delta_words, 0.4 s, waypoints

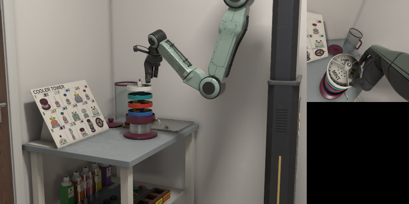R -32 278 2131, -11 99 2, -4 -2 100, 16, tips 22 31 129, 23 81 131, 8 52 88, -13 49 78. Camera 548, 0 17 98, 100 1 0

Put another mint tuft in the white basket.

R right 15 up 2 away 62 tipright 1 open 1t500500500i500500500m500500501r500500501
